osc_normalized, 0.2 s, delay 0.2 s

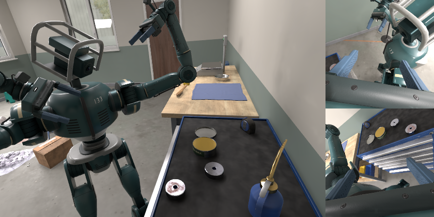R 255 -43 298, 23 81 -54, 77 -49 -41, 110. L 165 264 468, 14 -83 -53, -99 -9 -11, 90. Camera 886 -33 509, -80 42 -42, 50 86 -9

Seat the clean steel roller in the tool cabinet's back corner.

[0.000, 0.000, 0.000, 0.000, 0.000, 0.000, -1.00, 0.308, 0.056, -0.152, -0.026, 0.081, 0.455, -0.64]
